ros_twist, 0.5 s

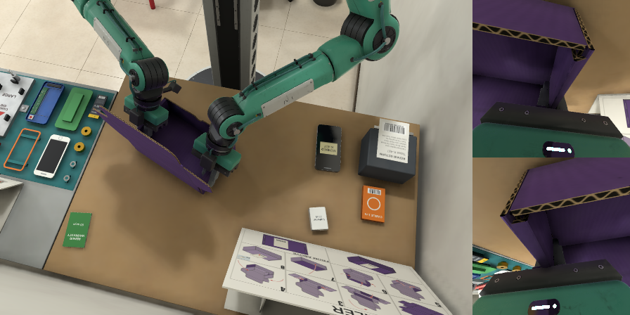R 475 -74 21, 44 -14 -89, 31 95 1, 9. L 546 140 32, 47 -14 -87, 31 95 1, 9. Base. Camera 790 302 876, -36 -12 -93, -28 96 -2

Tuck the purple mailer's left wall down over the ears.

right_twist: {linear: {x: -0.001, y: 0.000, z: 0.001}, angular: {x: 0.00, y: 0.00, z: 0.00}}
right_gripper: {position: 0.000}
left_twist: {linear: {x: -0.002, y: 0.000, z: -0.058}, angular: {x: 0.00, y: 0.00, z: 0.00}}
left_gripper: {position: 0.007}
cmd_vel: {linear: {x: 0.000, y: 0.000}, angular: {z: 0.000}}
